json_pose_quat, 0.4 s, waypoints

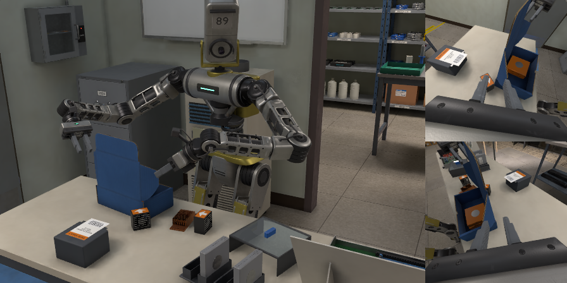R 541 -236 200, 18 79 -58, 98 -16 10, 31. L 493 150 199, 37 -72 -59, -91 -40 -9, 32. Base. Camera 1406 1251 791, -69 -65 -32, -68 73 -1
{"right": {"position": [0.541, -0.236, 0.200], "rotation": [0.262, -0.663, -0.594, -0.373], "gripper": 0.031}, "left": {"position": [0.493, 0.150, 0.199], "rotation": [0.214, 0.733, -0.506, 0.401], "gripper": 0.032}, "base": [0.000, 0.000, 0.000]}

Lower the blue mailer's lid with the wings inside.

{"right": {"position": [0.552, -0.241, 0.185], "rotation": [0.304, -0.556, -0.666, -0.393]}, "left": {"position": [0.502, 0.158, 0.185], "rotation": [0.252, 0.634, -0.592, 0.428], "gripper": 0.026}}
